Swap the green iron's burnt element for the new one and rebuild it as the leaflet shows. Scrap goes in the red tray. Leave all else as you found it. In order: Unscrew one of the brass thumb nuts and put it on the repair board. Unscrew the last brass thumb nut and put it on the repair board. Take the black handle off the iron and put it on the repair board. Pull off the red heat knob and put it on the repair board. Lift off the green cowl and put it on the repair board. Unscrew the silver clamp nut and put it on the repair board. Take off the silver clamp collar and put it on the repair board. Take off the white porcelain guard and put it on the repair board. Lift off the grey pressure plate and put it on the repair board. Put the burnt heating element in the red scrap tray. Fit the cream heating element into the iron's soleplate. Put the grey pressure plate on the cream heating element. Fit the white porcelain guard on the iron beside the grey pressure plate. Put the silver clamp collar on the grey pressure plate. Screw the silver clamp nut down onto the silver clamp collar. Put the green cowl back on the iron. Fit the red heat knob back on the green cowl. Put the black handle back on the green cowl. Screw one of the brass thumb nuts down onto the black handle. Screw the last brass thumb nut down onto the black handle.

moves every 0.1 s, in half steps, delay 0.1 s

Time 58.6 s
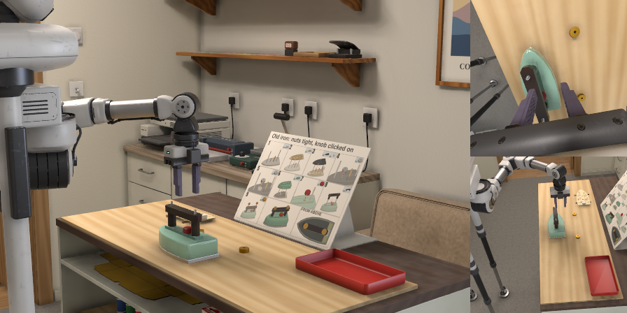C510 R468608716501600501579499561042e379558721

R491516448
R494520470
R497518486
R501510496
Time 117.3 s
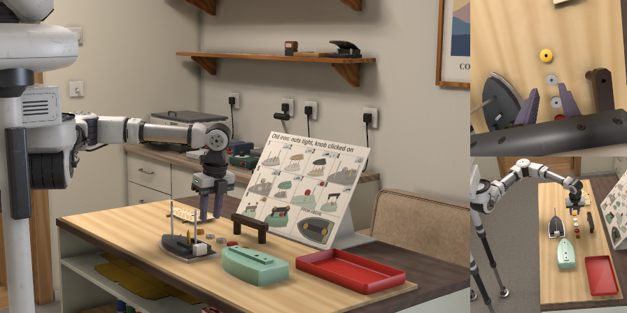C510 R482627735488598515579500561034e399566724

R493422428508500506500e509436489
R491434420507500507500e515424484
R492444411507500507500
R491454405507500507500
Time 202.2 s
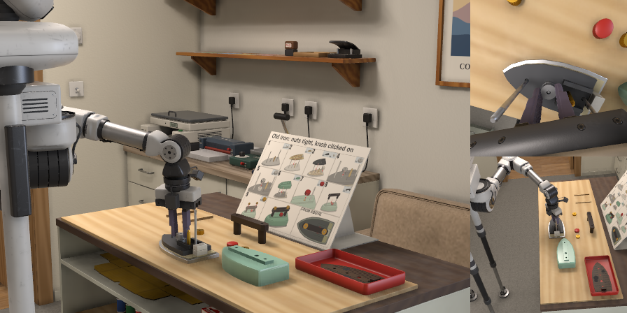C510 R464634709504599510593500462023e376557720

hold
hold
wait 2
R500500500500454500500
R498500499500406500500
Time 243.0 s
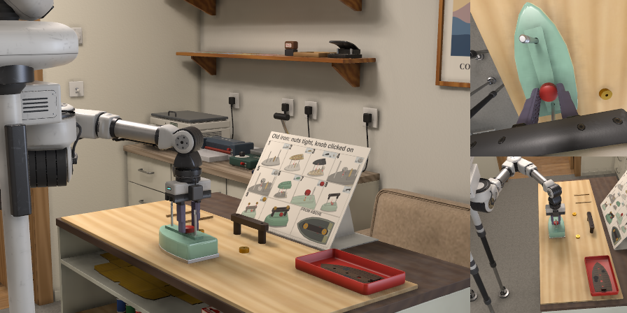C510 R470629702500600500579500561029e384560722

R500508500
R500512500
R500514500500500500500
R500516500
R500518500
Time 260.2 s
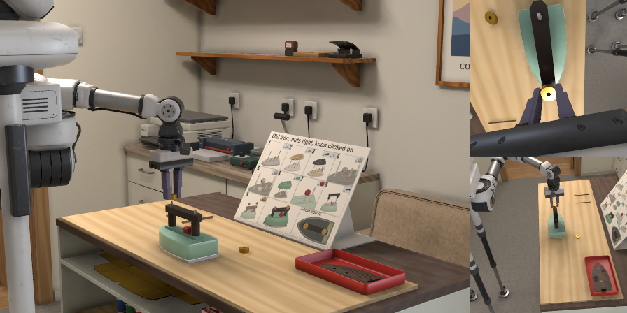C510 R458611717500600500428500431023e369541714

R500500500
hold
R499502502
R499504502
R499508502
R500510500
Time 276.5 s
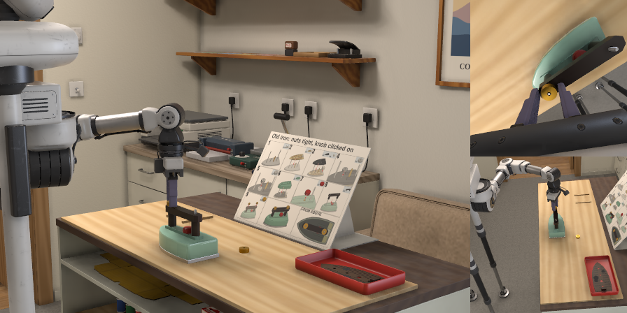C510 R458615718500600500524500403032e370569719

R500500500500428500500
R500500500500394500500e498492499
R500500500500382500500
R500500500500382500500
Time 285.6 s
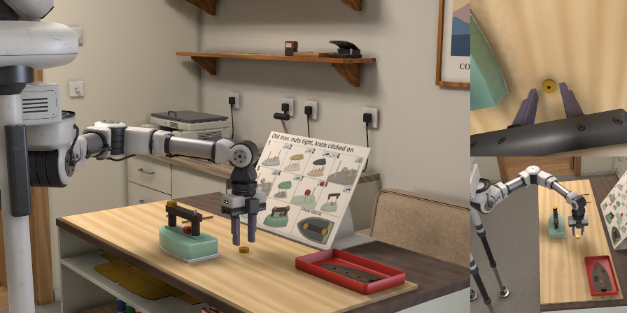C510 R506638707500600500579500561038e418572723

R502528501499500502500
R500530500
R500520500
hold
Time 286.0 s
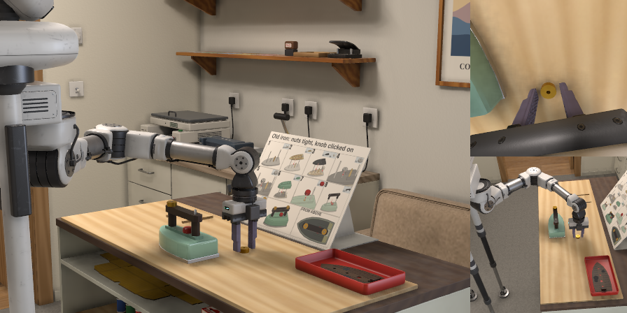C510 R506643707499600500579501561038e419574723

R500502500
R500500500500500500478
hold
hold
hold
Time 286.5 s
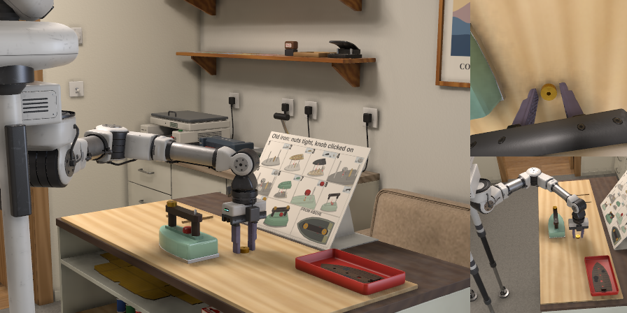C510 R506643707499600500579501561033e419574723

hold
hold
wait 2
R500482500
R500462500500492500500
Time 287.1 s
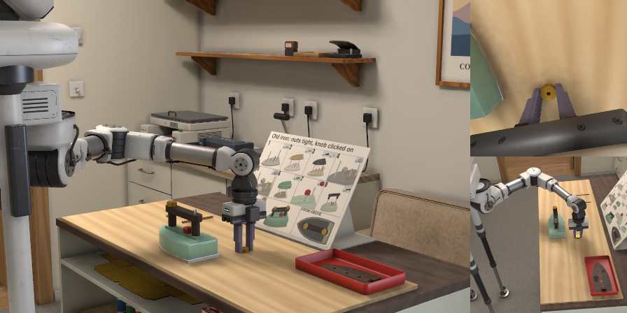C510 R506643707499600500579501561025e419574723

R498448499500458500500
R495446497500422500500
R491444496500402500500
R484446494500398500500
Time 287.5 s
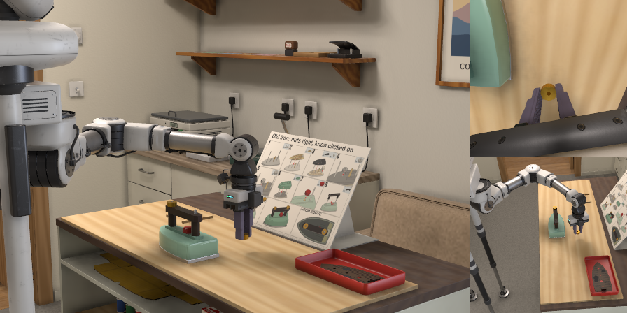C510 R505633707500600500551500586025e418570723

R480448494500398500500
R477452492499398502500
R471454490499398502500e473472501
R467458488499398502500e471472500
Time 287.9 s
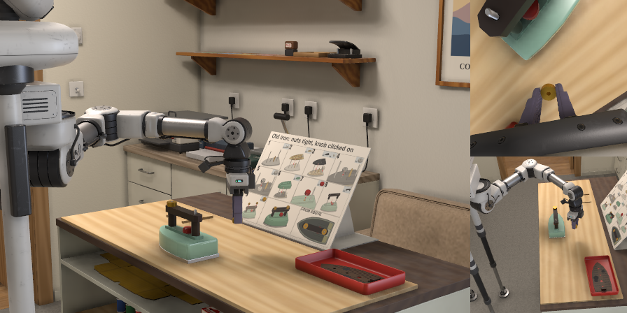C510 R501622705500600500480500598025e414562723

R463460487502396501500e467468500
R462462485501396503500e465464498
R459466485499398502500e463466497
R456470483499398502500e460466495
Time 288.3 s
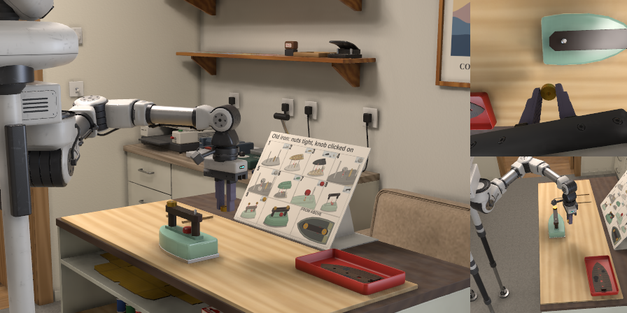C510 R493614702500600500419500559025e407556723

R453474483500398500500
R453476483500396500500
R452480482499396502500
R452488482499398502500
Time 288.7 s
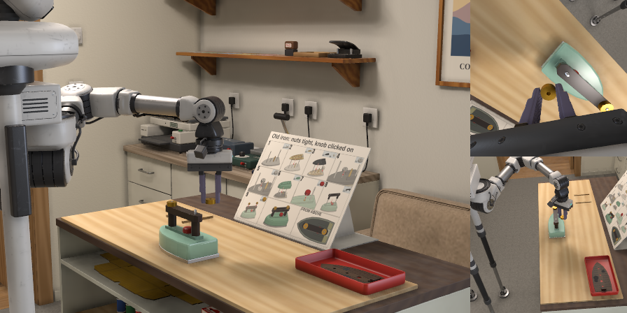C510 R484609699501600500401501489025e398548721

R458502484499406502500e463470487
R466514487499420502500e472482491
R481518492499452502500e485494497
R494512498500482500500e496500499
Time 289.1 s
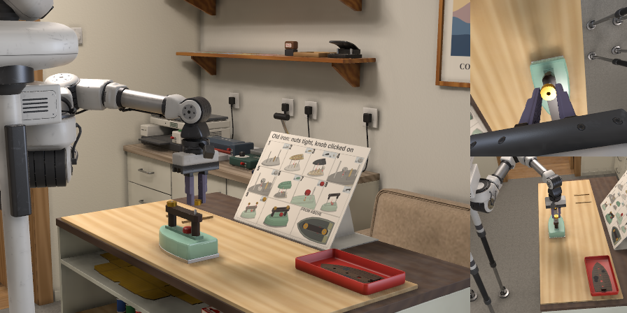C510 R475610695500600500426500433025e390542719

R500506500
hold
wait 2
R502502501
R502504501
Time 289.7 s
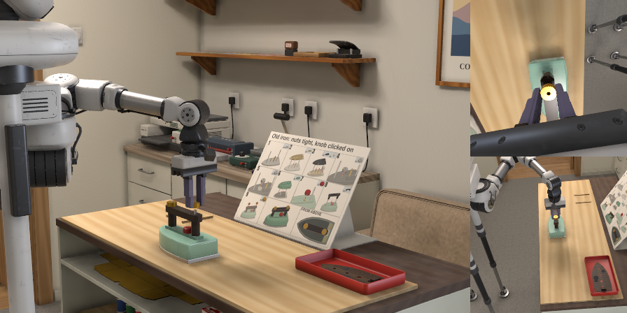C510 R475611695500600500428500431025e389542719

R503506499
R501508498
R500510500
R500512500
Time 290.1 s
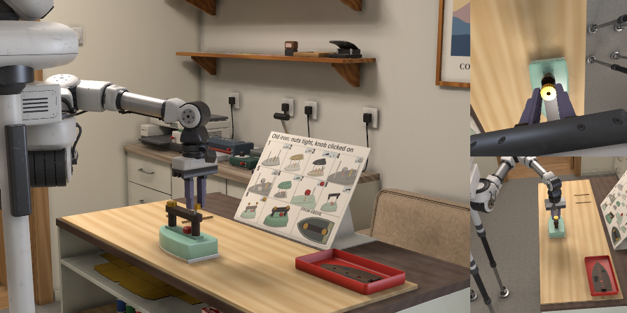C510 R475612695500600500428500431025e390542719

R500512500
R500512500
R500510500
hold
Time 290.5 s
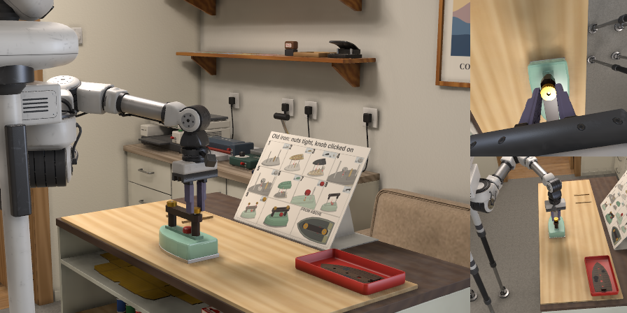C510 R475615695500600500428500431024e390543719

hold
R500504500500548500500
R500502500500596500500
R500502500500620500500
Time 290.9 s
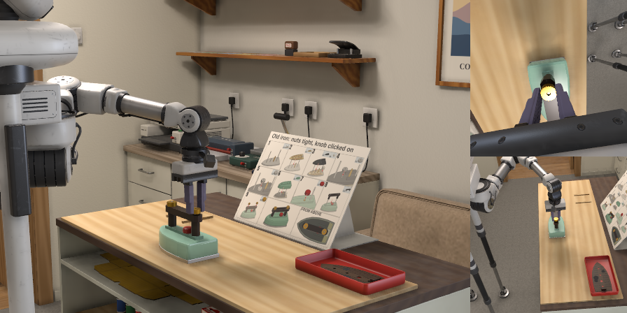C510 R475615695500600500420500439024e390544720

R500502500500622500500
R502502501500622500500e501538510
R502502501500622500500
R502502501498622499500
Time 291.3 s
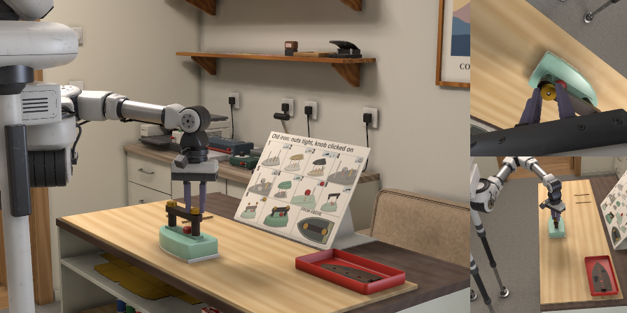C510 R475615695500600500402500521024e390550721

R502502501499622497500
R502502501499624497500
R500502500498624499490
R501502498500622500500
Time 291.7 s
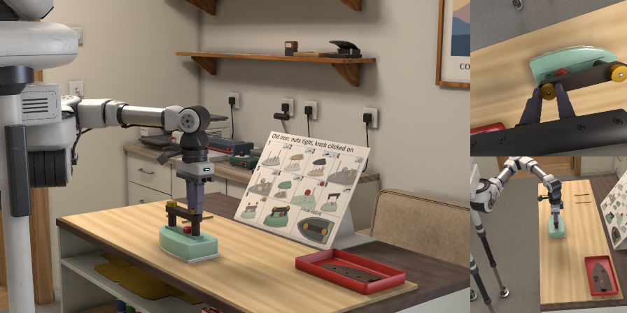C510 R475615695500600500453500588024e390556723

R501502498498622499500
R500502500498622499500
R500502500498622499500
R500502500498622499500
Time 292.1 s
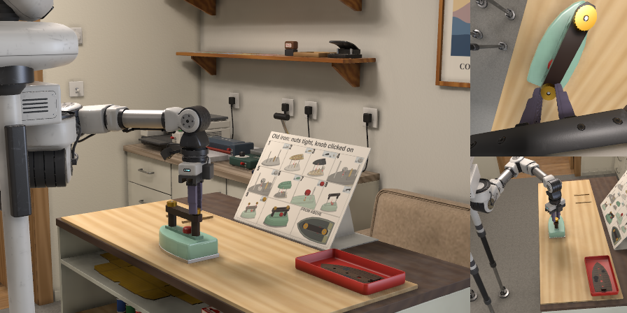C510 R475615695500600500537500593023e390561723

R500502500498624499500
R500502500498624499500
R500502500500622500500
R500502500500622500500
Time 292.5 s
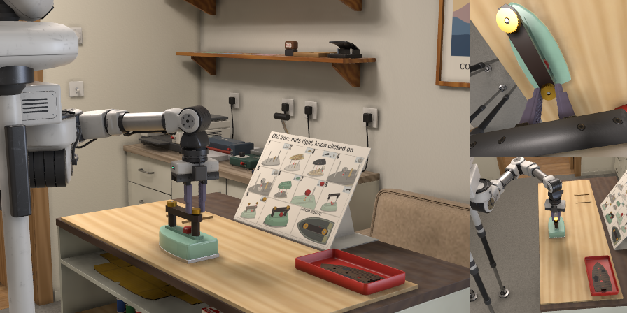C510 R475615695500600500595500531023e391565724

R500502500498622499500
R500502500498622499500
R500502500498622499500
R500502500498622499500e498486499
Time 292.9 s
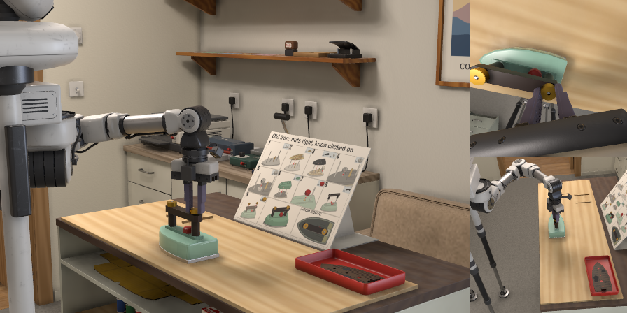C510 R475615695500600500585500447023e392568724

R500502500498616499510
R500502500500574500509
R500502500500530500500
hold
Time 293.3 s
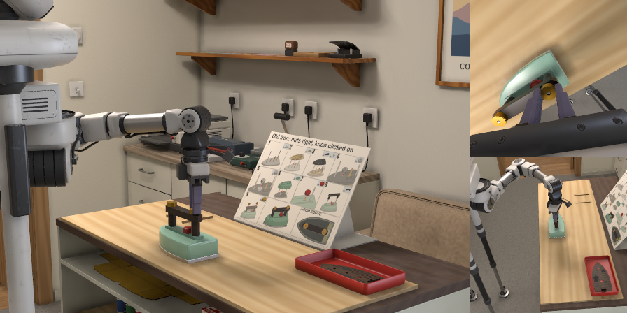C510 R475615695499600500527500404023e392567724

hold
hold
R500498500500490500500
R500498500500450500500
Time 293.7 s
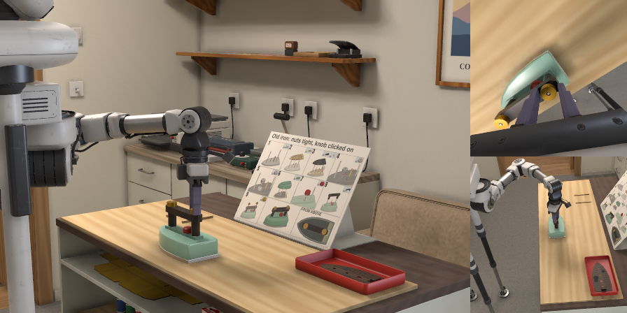C510 R475615695499600500524500403032e392567724

R500500500500408500500
R500500500500384500500
R500500500500380500500
R500500500500378500500
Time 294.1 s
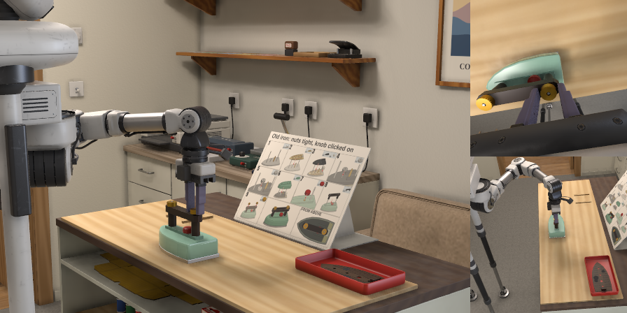C510 R475615695500600500571500430032e391565724

R501500498500378500500
R500500500500378500500
R500500500500378500500
R500500500499378502500
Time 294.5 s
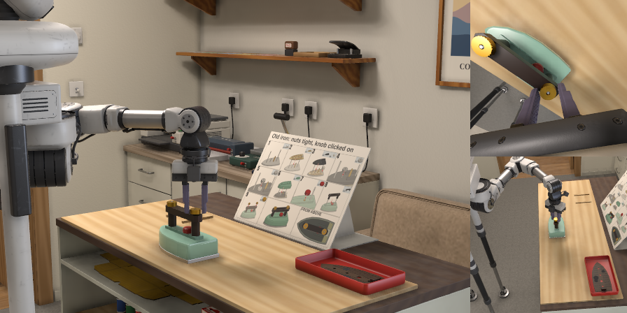C510 R475615695500600500600500510032e390560723

R500500500499380502500e499482497
R502500501500380500500
R500500500500378500500
R500500500500378500500
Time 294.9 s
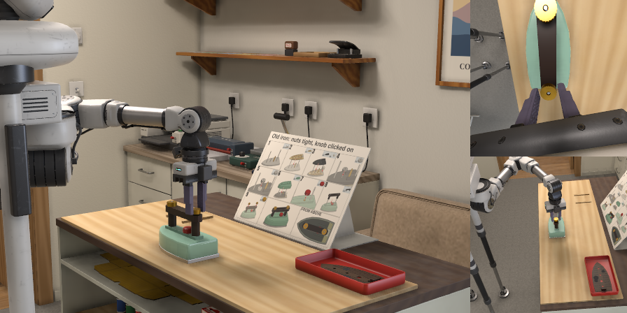C510 R476615695500600500557500582032e390555723

R500500500500378500500
R500500500502378501500
R500500500499378502500
R500500500499380502500e503474492
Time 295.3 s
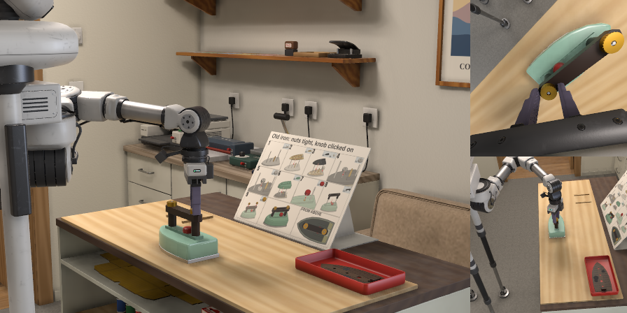C510 R475615695500600500473500596032e390548721

R500498500500380500500
R500500500500378500500e502484494
R500500500502378501500e502502501
R500500500500378500500
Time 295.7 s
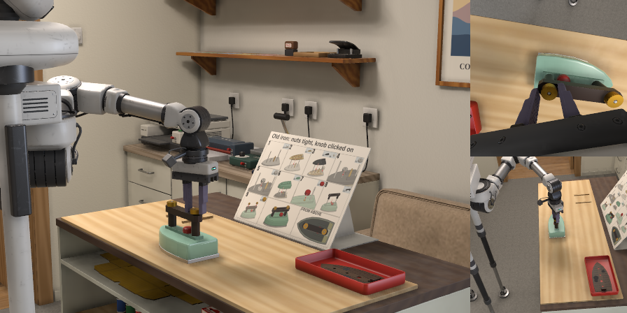C510 R475615695500600500409500541032e390543719

R500500500500380500500e500500500
R499500502499378502500e502504501
R500500500499386502484
R500500500500428500500
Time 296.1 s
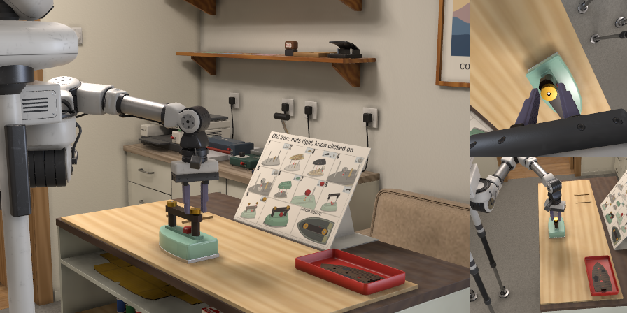C510 R475615695500600500410500457032e390544720

R501500498500472500500e501496498
hold
hold
R500500500
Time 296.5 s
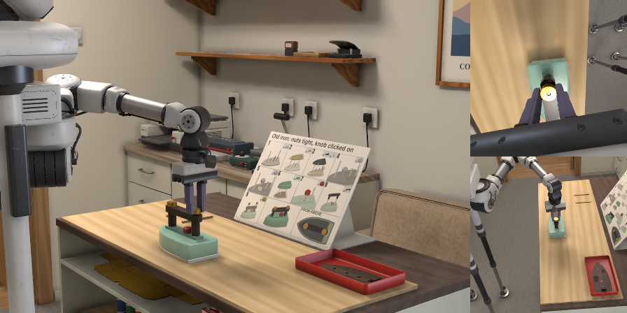C510 R475615695500600500429500430025e390542719

hold
hold
R500500500500548500500
R500500500500598500500
R500500500500620500500
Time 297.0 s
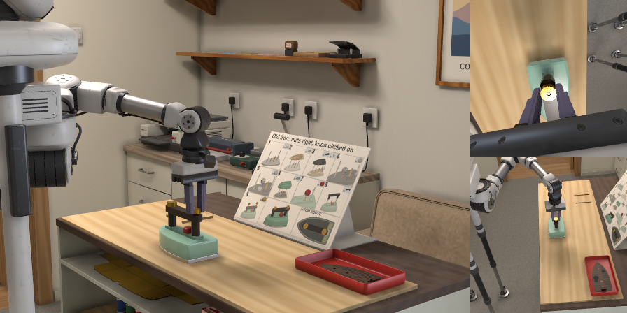C510 R475615695500600500421500439025e390543719

R500500500501620498500
R502500501501620498500
R502500501498622499500e502534508
R502500501498622499500
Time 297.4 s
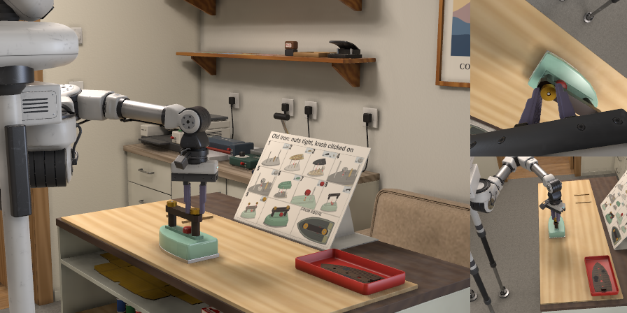C510 R475615695500600500402500521025e390549721

R502500501499622497500
R502500501499622497500
R503500499499622497500
R503500499498620499500
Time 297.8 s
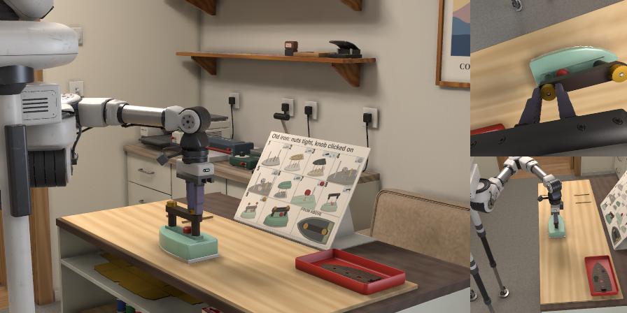C510 R475615695500600500453500589025e390555723

R503500499498620499500
R503500499498622499500e498534506
R501500498498622499500
R501500498497622498500
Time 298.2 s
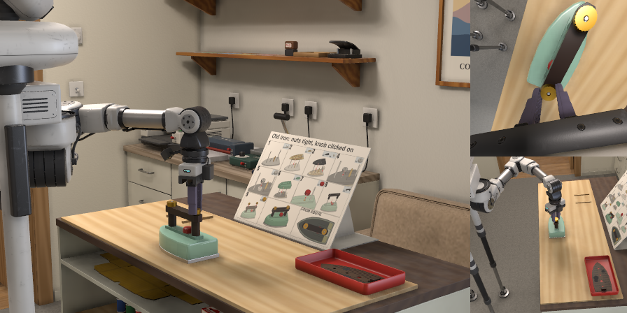C510 R475615695500600501538500593025e391561723

R501500498498622499500
R501500498498622499500
R501500498498622499500
R501500498498622499500
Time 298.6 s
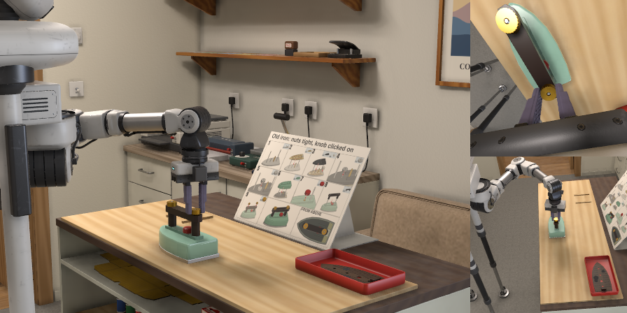C510 R475615695500600500595500531025e391565724

R501500498498622499500
R501500498498622499500
R501500498498622499500
R501500498499622497500e501500498
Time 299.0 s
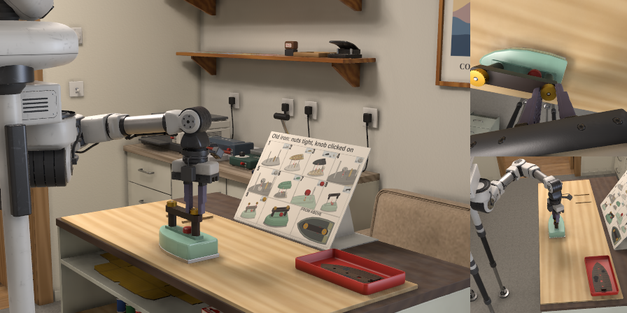C510 R475615695499600500585500447025e392568724

R500500500499612497510e494482498
R500500500498572499507
R500500500500528500500
hold
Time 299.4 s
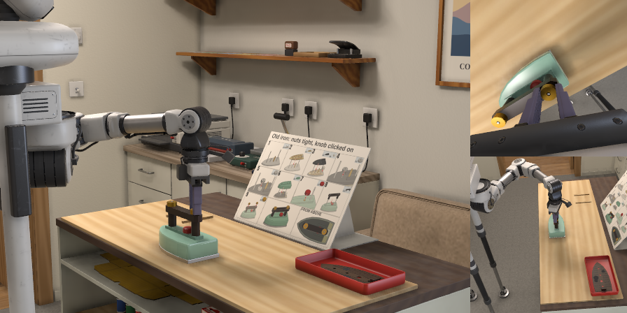C510 R475615695500600500527500404027e392567724

R500500500500492500500
R500500500500452500500
R500500500500408500500
R500500500500384500500
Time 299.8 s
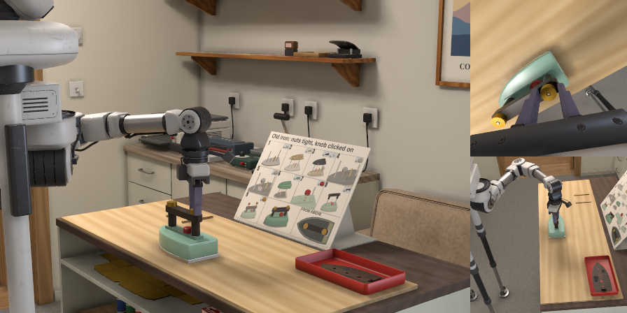C510 R475615695500600500537500407032e392566724

R498500499499378502500
R500500500499378502500
R500498500500378500500
R500500500500378500500
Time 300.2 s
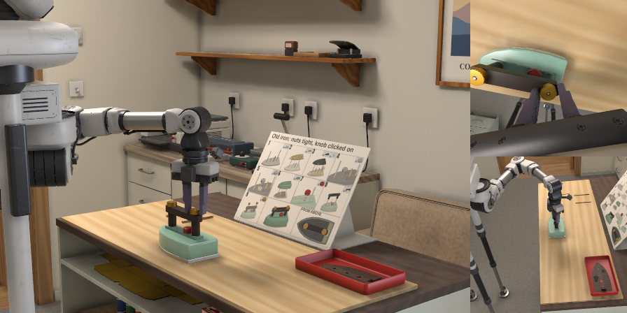C510 R475615695499600500594500467032e391562724

R500500500500378500500
R500500500500380500500
R500498500500380500500
R500500500500378500500
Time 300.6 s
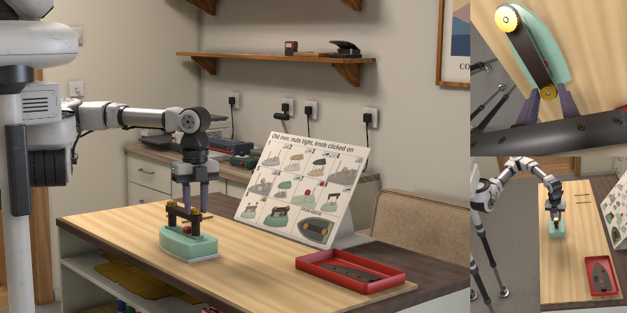C510 R475615695500600500586500551032e390557723

R500500500499378502500
R500500500499378502500e501480496
R500500500500378500500
R500500500500378500500
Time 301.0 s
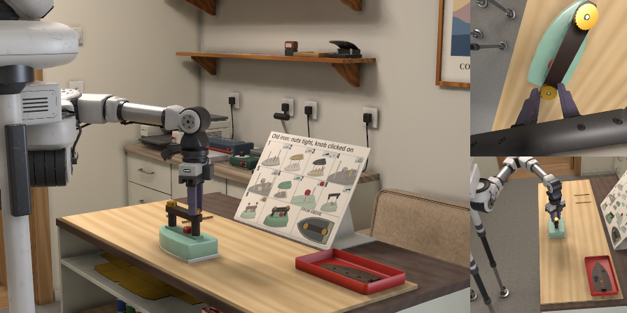C510 R475615695500600500516500599032e390551722

R500500500502380501500
R500500500502380501500
R500500500500380500500
R500500500500378500500e498496499
